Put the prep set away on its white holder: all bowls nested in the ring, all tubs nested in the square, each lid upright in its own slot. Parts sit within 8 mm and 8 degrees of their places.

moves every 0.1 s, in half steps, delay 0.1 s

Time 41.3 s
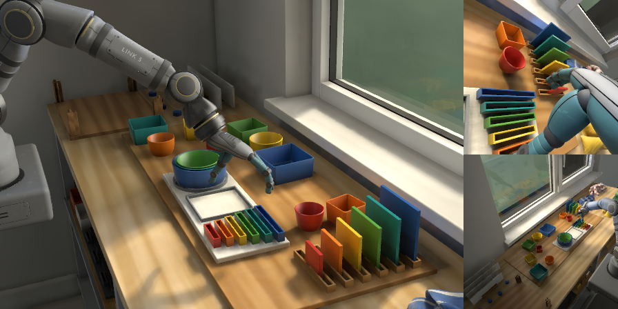C523 R506633517500600495592498460081t513479597i517600597m504601599e411549533

B500489500
hold
hold
hold
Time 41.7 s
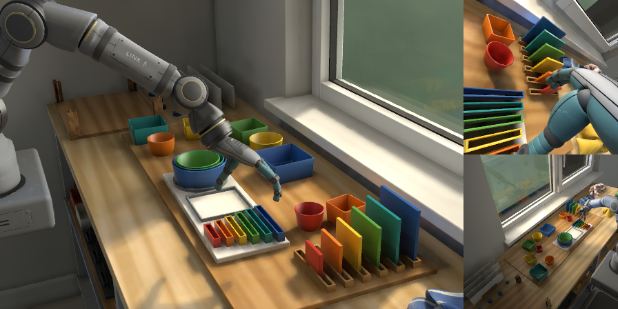C523 R508633512500600495592498460081t513479597i517600597m504601599e414549527

hold
R502502524500494500500t500504502i500497502m500495503
R506504554500488500500t500504503i500497503
R510506588502482500500i500497503
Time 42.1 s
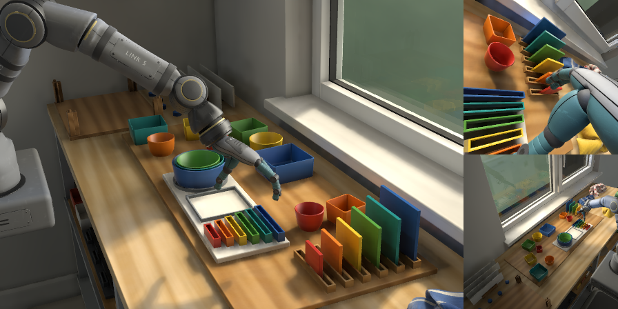C523 R508633513500600495592498461081t513479597i517600597m504600599e414549528

R514508609502476500500t500502501i501500500m499500500
R514510623502474500500t500505501i500496501m500498500
R515512627502472502500t500501500i500498501m500500501
R515512629502472502500t500501501i500495503m500498501
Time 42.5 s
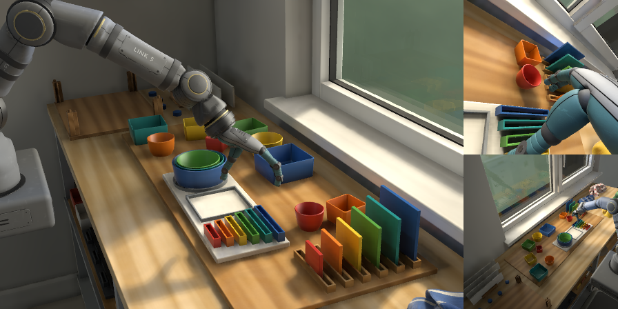C523 R510634531501600496597498474081t513484600i518597599m503597601e415550533

R515510629502472500500t500506502i500492503m500497501
R515510629502472500500t500498499i501500500m500501500
R515510627502472500500t500498499i500503499m500501500e527528526
R515510627502472500500i500505498
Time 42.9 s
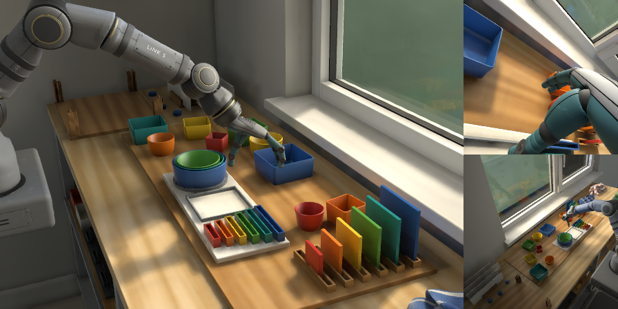C523 R514636556501600497600499492081t513487601i518590602m503594602e420553539

R515510627502472500500
R513510628502472500500
R515510627504472499500
R515510627504472499500
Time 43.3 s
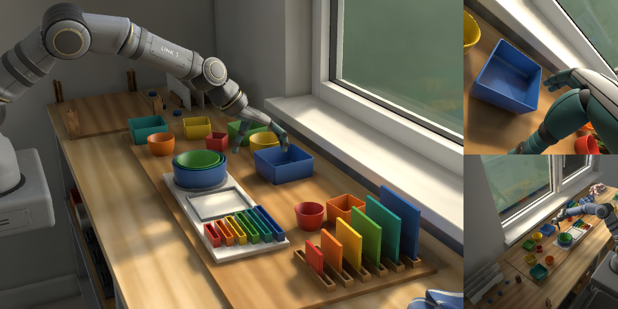C523 R517638580501600498600499510081t513483600i518595601m503596602e425560544

R515510627504472499500
R515510625502472500500
R514510619502474500500
R512508599502480500500
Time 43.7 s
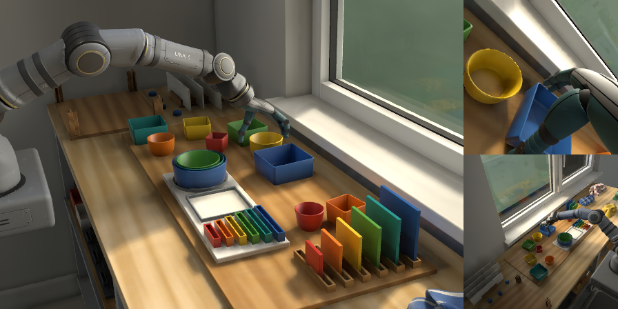C523 R520640604501600500596499528081t513483600i518595600m503596602e431572553

R510506575502486498500
R506502542
hold
hold
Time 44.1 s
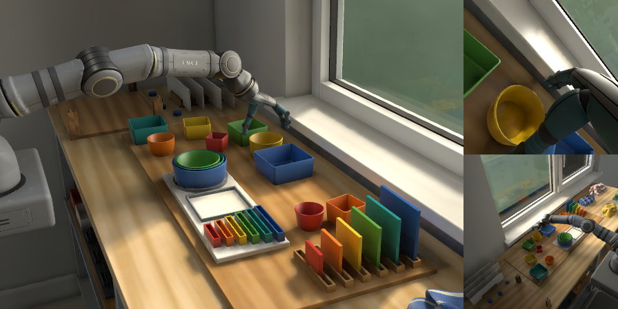C523 R521642619501600500593499537081t513483600i518595600m503596602e432586564

hold
hold
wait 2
R499500496
hold
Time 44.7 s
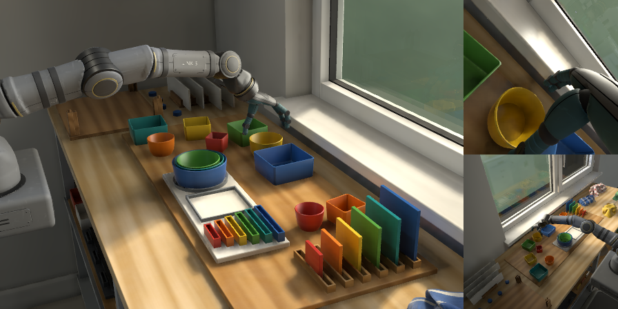C523 R522642619502600501593498537081t513483600i518595600m503596602e432586564

hold
hold
R501510504
R499522508
R499532506
